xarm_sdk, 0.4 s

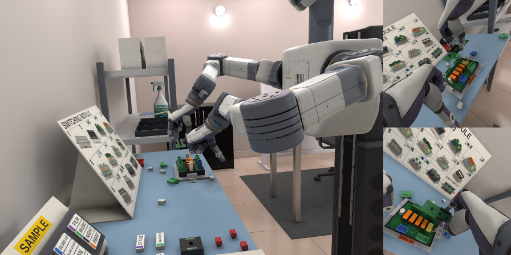R 494 -190 119, 0 0 -100, 100 0 0, 18, tips 15 25 124, 15 70 125, 6 45 63, -10 42 56, -22 42 51. L 433 -56 84, -6 -26 -96, -86 50 -8, 49, tips 7 29 113, 20 -34 76, 7 -36 79, -10 -33 67, -20 -34 60. Base. Camera 560 860 351, -11 -98 -18, -99 12 -6
right.set_servo_cartesian([494.0, -189.9, 119.2, 179.8, 0.2, 89.9])
right.set_gripper_position(158)
right.move_thumb(15.0, 24.5, 124.3)
right.move_index(14.6, 70.0, 125.3)
right.move_middle(6.3, 44.8, 62.9)
right.move_ring(-10.2, 42.4, 55.9)
right.move_little(-22.2, 41.7, 50.8)
left.set_servo_cartesian([432.7, -55.9, 83.7, -175.3, -14.9, -121.5])
left.set_gripper_position(436)
left.move_thumb(6.6, 29.5, 113.2)
left.move_index(19.6, -33.5, 75.8)
left.move_middle(7.4, -35.9, 78.9)
left.move_ring(-10.0, -32.5, 66.7)
left.move_little(-20.1, -34.2, 59.9)
base.move(0.0, 0.0, 0.0)

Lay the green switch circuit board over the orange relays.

right.set_servo_cartesian([467.1, -147.9, 88.9, 180.1, 0.1, 90.0])
right.set_gripper_position(25)
right.move_thumb(16.1, 40.9, 120.3)
right.move_index(17.0, 53.6, 121.2)
right.move_middle(6.3, 44.8, 62.8)
right.move_ring(-10.6, 42.0, 56.4)
right.move_little(-21.6, 41.9, 51.3)
left.set_servo_cartesian([432.9, -55.7, 84.1, -175.3, -14.9, -121.5])
left.set_gripper_position(433)
left.move_thumb(6.5, 29.6, 113.1)
left.move_middle(7.4, -35.8, 78.9)
left.move_ring(-10.3, -32.5, 65.8)
left.move_little(-19.5, -34.3, 60.2)
